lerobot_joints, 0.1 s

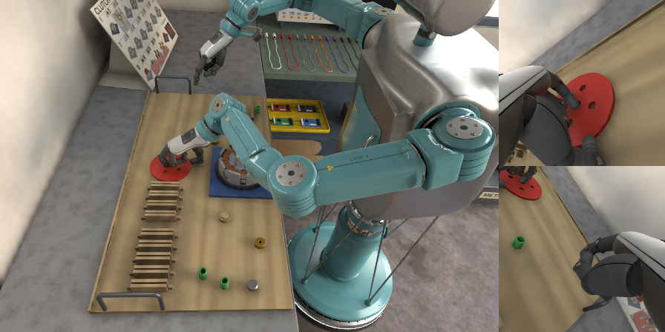R joints 95 65 -83 110 76 -58 23, 537 -270 969, 0 1 -100, 90 43 0, 0, tips 33 78 95, 29 110 122, 5 40 64. L joints 80 8 -84 78 30 -84 89, 612 17 860, 8 -3 -100, -95 -29 -7, 26, tips 16 -19 107, 16 -76 108, 6 -44 67. Torso joints 261. Base. Camera 508 676 1552, -8 -69 -72, -100 4 8
{"right_j1.pos": 94.7, "right_j2.pos": 65.5, "right_j3.pos": -83.3, "right_j4.pos": 110.0, "right_j5.pos": 75.7, "right_j6.pos": -57.9, "right_j7.pos": 22.8, "right_grip.pos": 0, "right_thumb_x.pos": 33.0, "right_thumb_y.pos": 78.1, "right_thumb_z.pos": 94.9, "right_index_x.pos": 29.1, "right_index_y.pos": 109.7, "right_index_z.pos": 121.7, "right_middle_x.pos": 5.4, "right_middle_y.pos": 40.1, "right_middle_z.pos": 63.8, "left_j1.pos": 80.3, "left_j2.pos": 8.4, "left_j3.pos": -84.2, "left_j4.pos": 77.7, "left_j5.pos": 30.1, "left_j6.pos": -83.6, "left_j7.pos": 89.3, "left_grip.pos": 27, "left_thumb_x.pos": 16.1, "left_thumb_y.pos": -18.7, "left_thumb_z.pos": 106.7, "left_index_x.pos": 16.5, "left_index_y.pos": -76.1, "left_index_z.pos": 107.7, "left_middle_x.pos": 6.4, "left_middle_y.pos": -43.9, "left_middle_z.pos": 66.6, "t1.pos": 261.3, "forward.pos": 0.0, "left.pos": 0.0, "turn_left.pos": 0.0}

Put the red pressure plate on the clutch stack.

{"right_j1.pos": 94.7, "right_j2.pos": 65.5, "right_j3.pos": -83.3, "right_j4.pos": 110.0, "right_j5.pos": 75.7, "right_j6.pos": -57.9, "right_j7.pos": 22.8, "right_grip.pos": 0, "right_thumb_x.pos": 33.2, "right_thumb_y.pos": 78.8, "right_thumb_z.pos": 94.6, "right_index_x.pos": 29.1, "right_index_y.pos": 108.8, "right_index_z.pos": 121.5, "right_middle_x.pos": 5.4, "right_middle_y.pos": 40.1, "right_middle_z.pos": 63.7, "left_j1.pos": 80.4, "left_j2.pos": 8.3, "left_j3.pos": -84.1, "left_j4.pos": 77.5, "left_j5.pos": 30.2, "left_j6.pos": -83.6, "left_j7.pos": 89.1, "left_grip.pos": 12, "left_thumb_x.pos": 16.1, "left_thumb_y.pos": -28.7, "left_thumb_z.pos": 103.7, "left_index_x.pos": 17.7, "left_index_y.pos": -64.1, "left_index_z.pos": 103.7, "left_middle_x.pos": 6.4, "left_middle_y.pos": -43.9, "left_middle_z.pos": 65.8, "t1.pos": 261.3, "forward.pos": 0.0, "left.pos": 0.0, "turn_left.pos": 0.0}
